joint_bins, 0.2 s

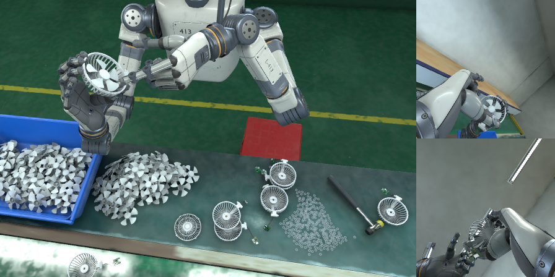R joints 44 12 -13 87 6 57 90, 431 -111 578, -13 76 64, -1 -64 76, 78, tips 15 3 125, 22 96 125, 4 96 125, -13 90 122, -28 91 108. L joints 78 21 -26 118 48 -69 109, 430 -42 621, 16 -99 -5, -97 -15 -20, 72, tips 15 12 123, 16 -106 124, 6 -44 74, -10 -40 66, -21 -39 59. Torso joints 561. Camera 797 164 1006, -50 -12 -86, -14 99 -5

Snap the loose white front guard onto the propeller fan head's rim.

128 128 128 128 128 128 128 167 128 128 128 128 128 128 128 128 128 128 128 128 128 128 128 117 144 133 130 149 133 105 192 128 128 128 128 128 128 128 128 128 128 128 128 128 128 128 128
